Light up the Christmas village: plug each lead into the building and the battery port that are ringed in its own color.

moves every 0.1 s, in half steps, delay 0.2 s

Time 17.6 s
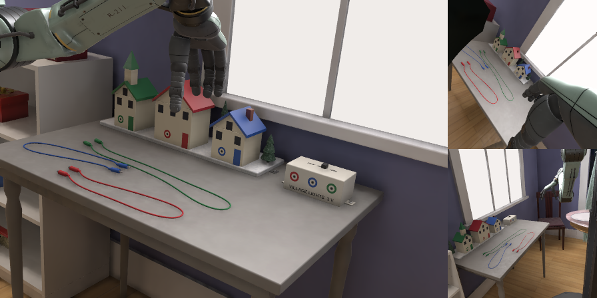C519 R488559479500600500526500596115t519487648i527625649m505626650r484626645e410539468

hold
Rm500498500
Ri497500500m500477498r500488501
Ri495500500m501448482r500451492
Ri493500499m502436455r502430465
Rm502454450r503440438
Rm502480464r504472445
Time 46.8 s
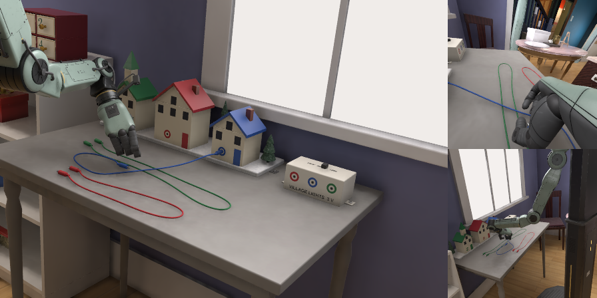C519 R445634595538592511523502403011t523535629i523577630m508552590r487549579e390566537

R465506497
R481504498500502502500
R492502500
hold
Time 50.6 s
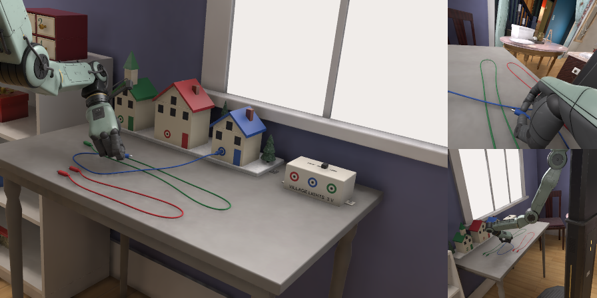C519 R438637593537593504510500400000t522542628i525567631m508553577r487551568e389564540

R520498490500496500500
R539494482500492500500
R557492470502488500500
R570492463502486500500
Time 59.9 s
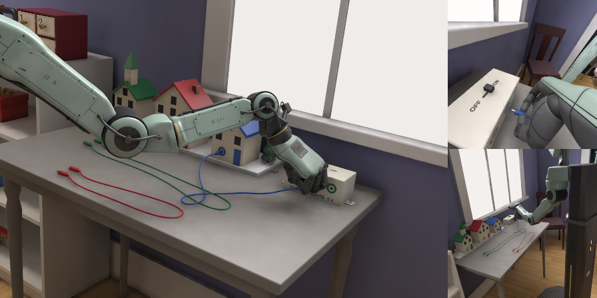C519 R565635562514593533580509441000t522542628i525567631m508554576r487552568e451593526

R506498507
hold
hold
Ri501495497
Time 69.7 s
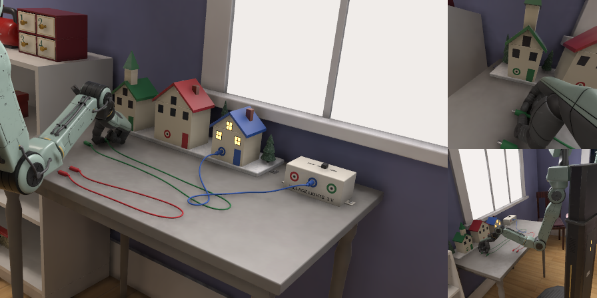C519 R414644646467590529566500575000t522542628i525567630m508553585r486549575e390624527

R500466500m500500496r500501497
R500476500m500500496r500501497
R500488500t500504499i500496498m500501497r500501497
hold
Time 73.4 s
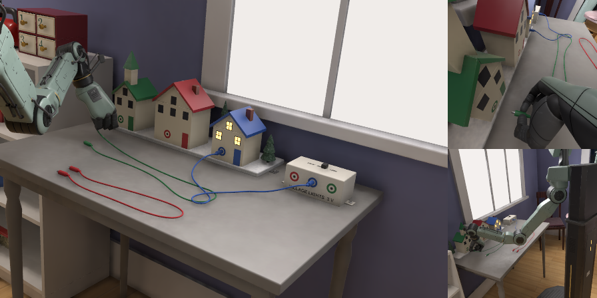C519 R411635662498586552571537440000t522542629i525566631m508554576r486552568e382602566

R500500500500502500500
hold
R503498505
R509498514500502500500
R515498521502506500500
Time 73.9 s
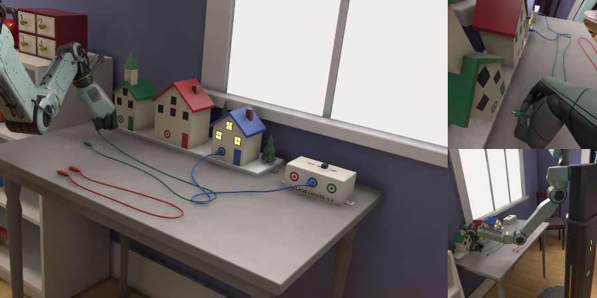C519 R411635663499586552571537440000t522542629i525566631m508554576r486552568e383601567

R515498525502508500500
R515496523500506500500
R512496520500504500500
R511498514502504500500
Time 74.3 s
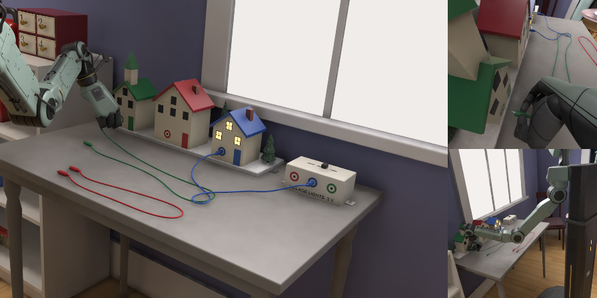C519 R414635668501585552568537437000t522542629i525566631m508554576r486552568e384596571

R508498511
R506500509
R506500509
hold
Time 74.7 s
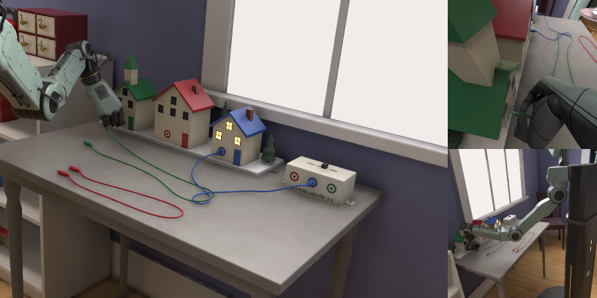C519 R416635670502585553567538436000t522542629i525566631m508554576r486552568e385594574

R501498504
Rt501506498i501494497
Rt501505498
Rt501506497r500500499
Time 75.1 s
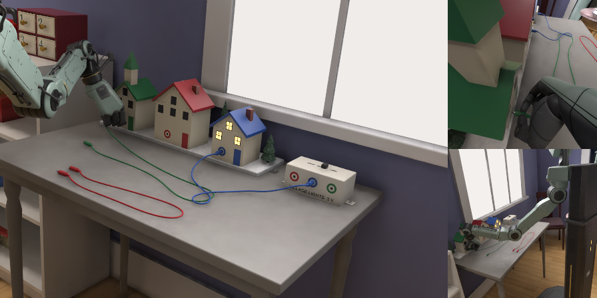C519 R417635671502585553567538436000t521542629i525566631m508554576r486552568e385593574

Rt502508497i502492496
Rt502513494i502487493m500500501r500499501
Rt503520489i504481487
R503500504t504525485i505476483r500500501
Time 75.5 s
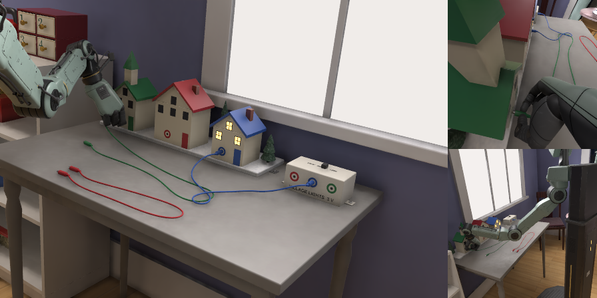C519 R417635671502585553567538436000t522542629i525566631m508554576r486552568e385593574

R506500507r500501499
R508498511m500500499
R509498512i505476483
R509498514
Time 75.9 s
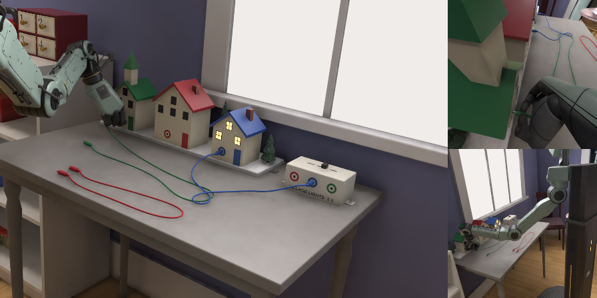C519 R417635672502585553567538436000t521543629i525567632m508554577r486552568e385592575

R511498516
R512498518
R512498520
R512498520
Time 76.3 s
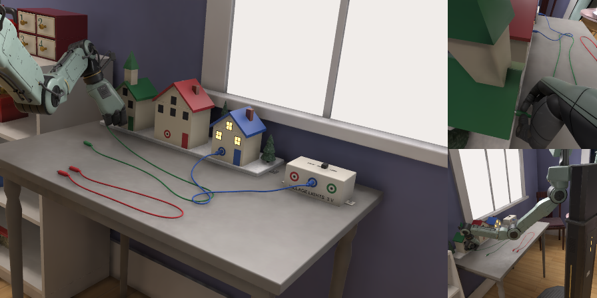C519 R418635673502585552567538436000t519544628i524567632m508554576r486552568e385590576

hold
hold
R503498505
R500498498
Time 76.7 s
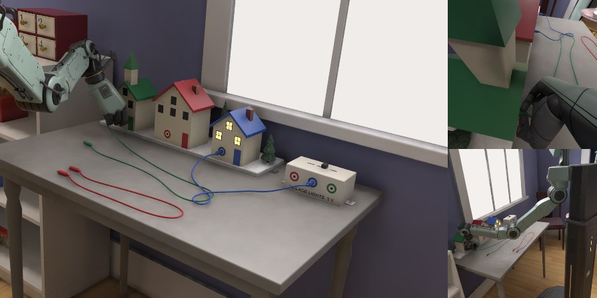C519 R418635674502585552567538436000t519544628i524567632m508554576r486552568e386590577

R498498498
hold
R500498500
hold
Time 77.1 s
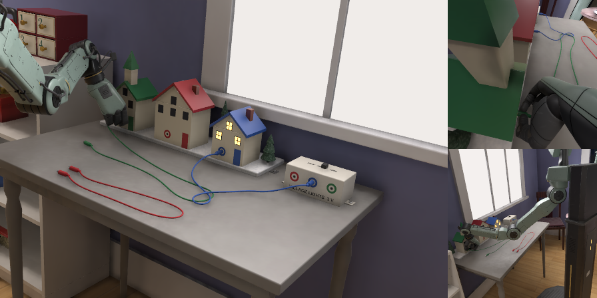C519 R418635674503585553567538436000t519544628i525567632m508554576r486552568e386591576

hold
Rt505517490i504483488m500500503r500499502
Rt504503497i501498495m500498508r500499506
R500500500t503493500i499509498m500499509r500496509
Rt503491501i499511499r500497508
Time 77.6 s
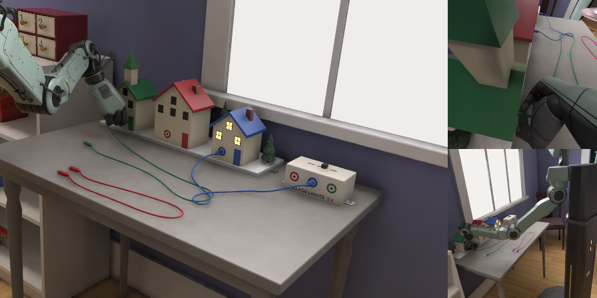C519 R418635673502585553567538436000t520544628i524567631m508553579r486551570e386591576

Rt501490502i498510501m500500503r500499506
Rt500496501i499504501m500500503
Rm500500504
R500498498t500501500i500499500r500500501
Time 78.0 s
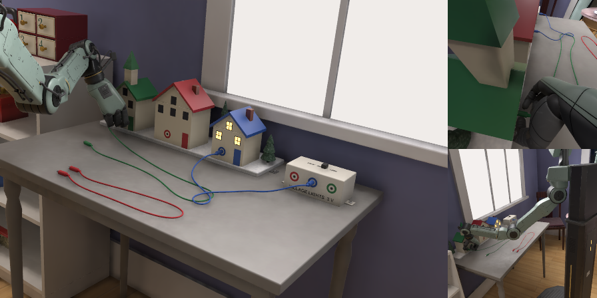C519 R418635674502585553567538436012t523535629i523578631m508552586r486548579e386591576

R494484491
R488470482
R482464471498494498500
R476466464497488496500
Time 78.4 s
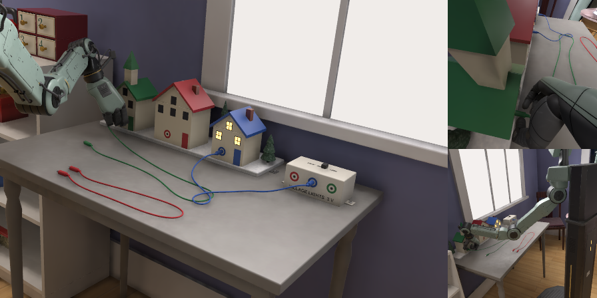C519 R417631672502585553567538436011t522535629i523578631m508552589r486549580e385592575

R479474468497478495500
R484484471494468493500
R490492471496464493500
R494496471496464493500
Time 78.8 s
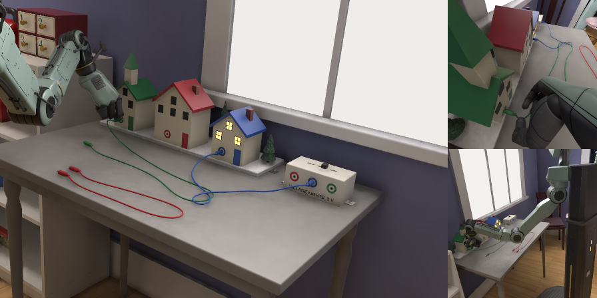C519 R412625664497586550578534447011t522535629i523578631m508552589r486549580e383599569

R495498468496464493500
R495500468498464490500
R497504468500464490500
R499504467500464492500
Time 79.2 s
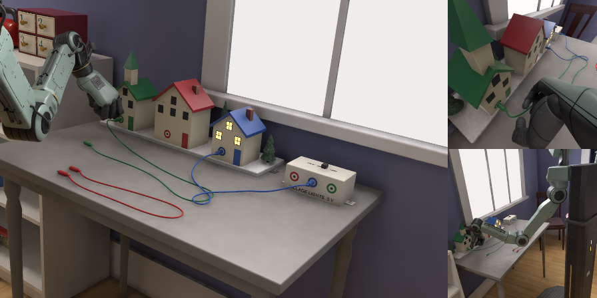C519 R410625657489588547591527470011t522535629i523578631m508552589r486549580e383607560

R502504469500464492500
R500506469500464492500
R499506467500464492500
R501506467500464492500
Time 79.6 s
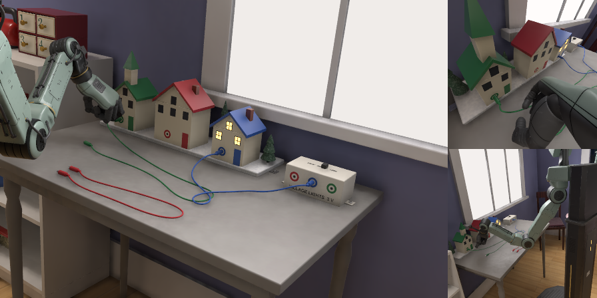C519 R410626650482589542598521497011t522535629i523578631m508552589r486549580e383614549

R502508469502464491500
R502508469504464491500
R502508469505464493500
R502508469503462493500
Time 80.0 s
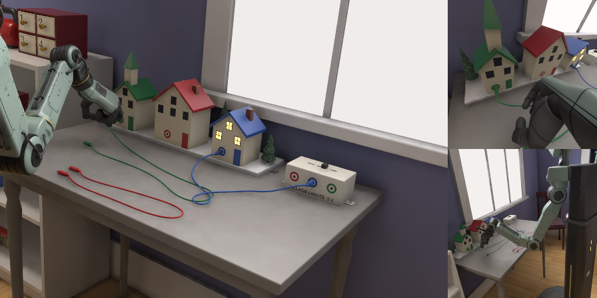C519 R410627644478590538597515521011t522535629i523578631m508552589r486549580e384619541

R502508469505464493500
R500510469505464493500
R500512469505464493500
R500514469507464494500
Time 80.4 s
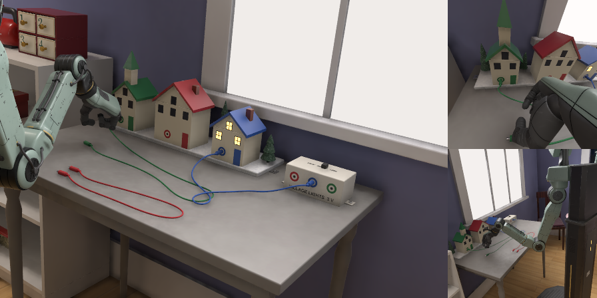C519 R410630636472590533586508551011t522535629i523578631m508552589r486549580e386624527

R497516474507464494500
R494520479507466494500
R492522489505478497500
R491522498502490500500
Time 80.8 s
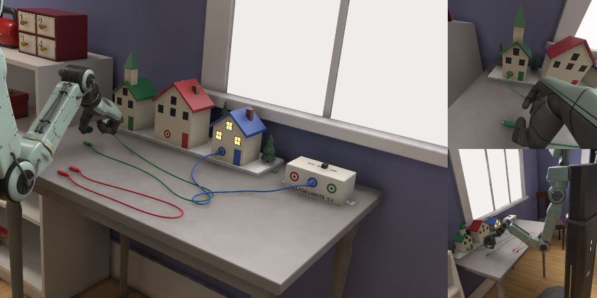C519 R409633631469590530571502570011t522535629i523578631m508552589r486549580e386626520

R494516501
R498506502
hold
R500500500
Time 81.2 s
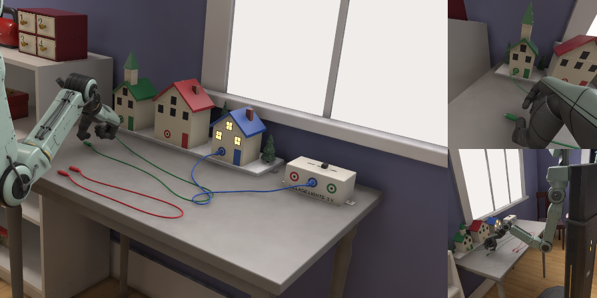C519 R408636630467590529566500575011t522535629i523578631m508552589r486549580e386627516

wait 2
R490512510
R481526518
R481532518
R488532511
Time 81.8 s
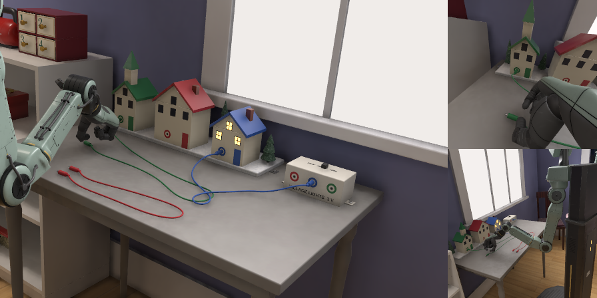C519 R406638631467590529566500575011t522535629i523578631m508552589r486549580e385627516

R493528506
R498522500
R500512498
hold
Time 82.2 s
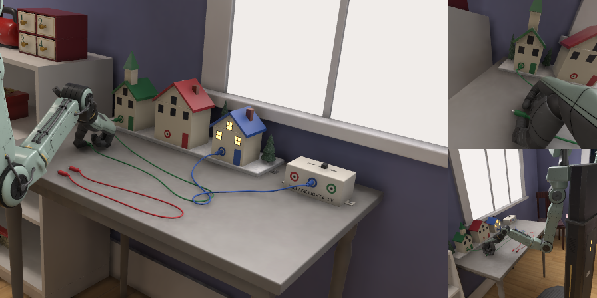C519 R404645634467590529566500575011t523535629i523578631m508552589r486549580e384627515

Rt499500500i500499500
hold
Ri500498500
Rt499504500i501495500
hold
Ri500495500
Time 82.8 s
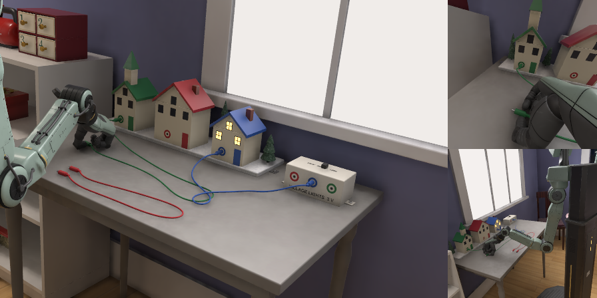C519 R404645634467590529566500575009t523536628i524576630m508552589r486549580e384627515

Ri500495500
Ri500495500
Rt499502500i500495500
Rt499503500i500495500
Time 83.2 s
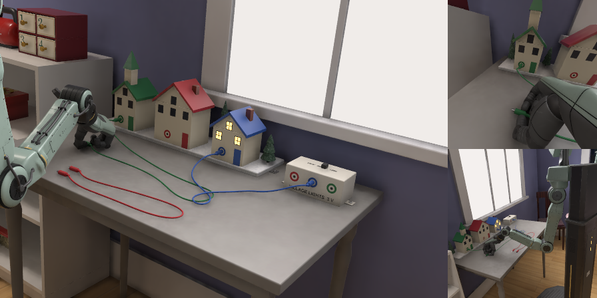C519 R404645634467590529566500575003t523539628i524569630m508552589r486549580e384627514

Rt499500500i500500501
Rt500502499i501498498m500500499r500500499
Rt500505498i501495497m500500497r500500496
Rt500508497i501493496m500500496
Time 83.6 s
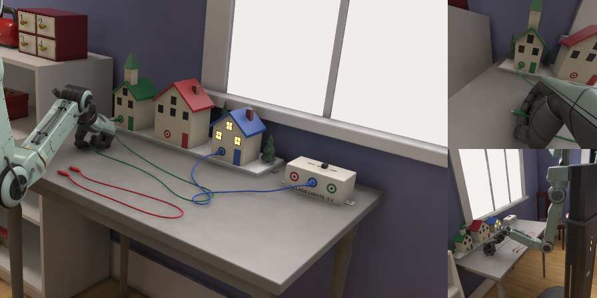C519 R404645634467590529566500575001t523540628i525567631m508552589r486549580e384627514

R502502500m500500496r500500496
R502494502t500508498i501493497m500500496r500500497
R502482502t500508497m500500496r500500497
R500470500t500507497m500500496r500501497
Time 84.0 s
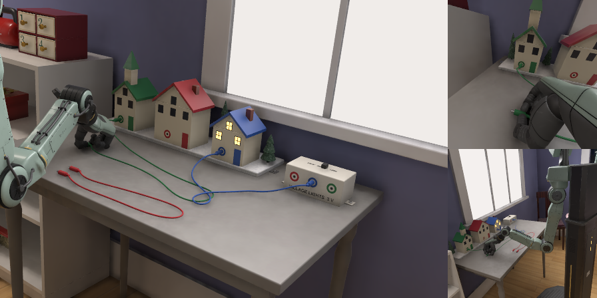C519 R404645633467590529566500575000t523541628i525566630m508552585r487549575e384627514

R500464498t501504498i501496498m500500496r500501497
R500468500t501503499m500500496r500501497
R500476500r500501497
R500488500m500501498
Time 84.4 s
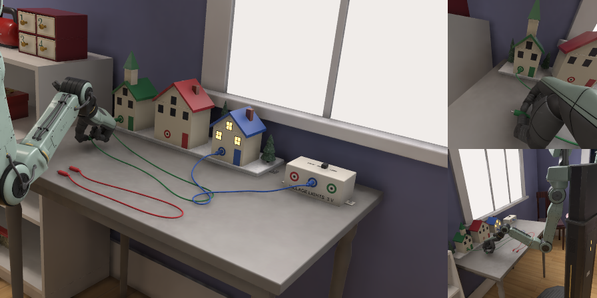C519 R404639633467590529566500575000t523541628i525566630m508552580r486550571e385627516

Rr500501498
hold
hold
R518498488500504500500
R537496474500510500500
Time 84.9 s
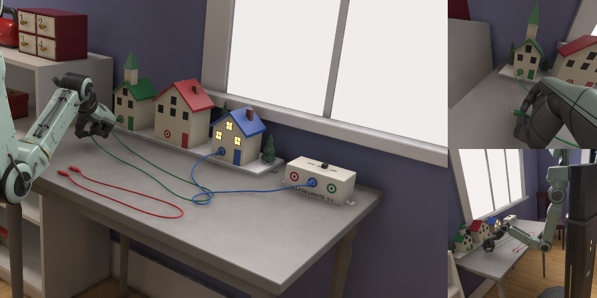C519 R404637634467590529566500575000t523541628i525566630m508553577r486551568e385626518

R555494462500514500500
R568494455498518500500
R577494447498522502500
R584492444498524500500
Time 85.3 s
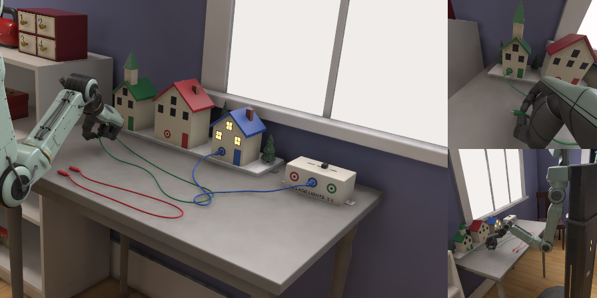C519 R416636626470590532573501568000t523541628i525566630m508553577r486551568e386627514

R588492441498524500500
R588492441498524500500t501505498m500501499
R588492441498526500500t501506497i501495497
R588492441498526500500t501507497i501494497r500501499
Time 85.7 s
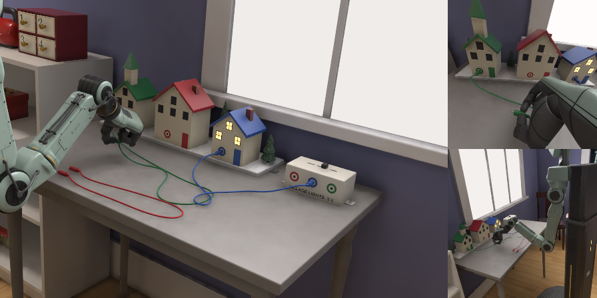C519 R435634614475590536584502554000t523541628i525566630m508554577r486551568e387628510

R588494441498524500500t501508497i501493497
R588494441498524498500i501492496
R588496441498526498500t501508496
R588496441498526500500t501509496i502491496
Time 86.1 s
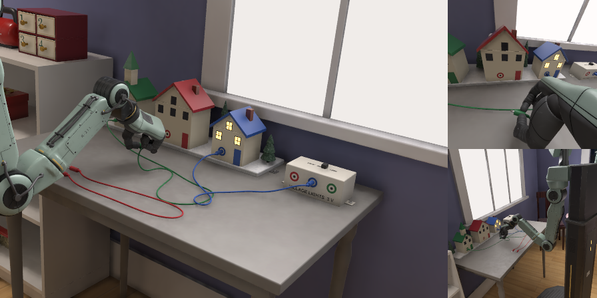C519 R452633602480590540592503539000t523542628i525566631m508554576r486552567e389628509

R588498441498524500500
R588498441498524500500
R588500441498526500500
R588502443498526500500
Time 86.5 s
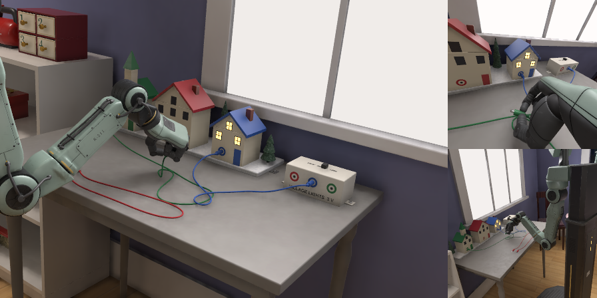C519 R474632588488590542598504519000t523541628i526566631m508554576r486552567e395627509

R588500443498526498500
R588500441498526500500
R586500441500524500500
R586500443500524500500
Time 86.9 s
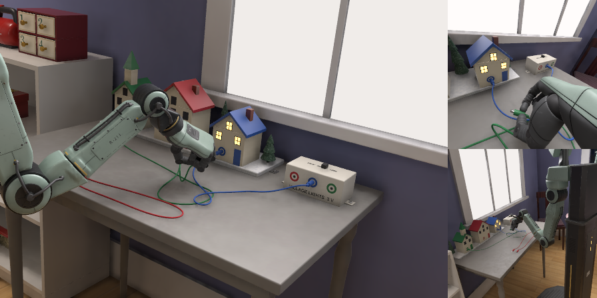C519 R491632576494590543600505502000t523541628i526566631m508554576r486552567e400626510

R588500443498526500500
R588500441498526500500
R588500441498526500500
R586500443498526498500
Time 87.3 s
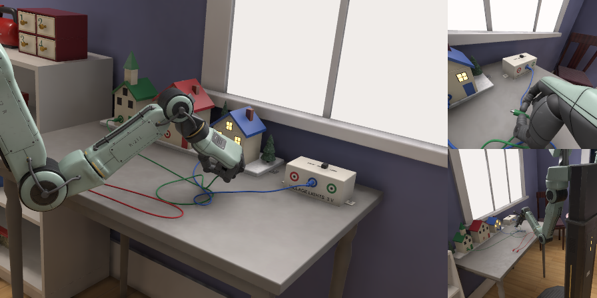C519 R513632562502590544598507482000t523541628i526566631m508554576r486552567e412622510

R586498443500526498500
R586500443500524500500
R588500443498524500500
R591500444498526500500
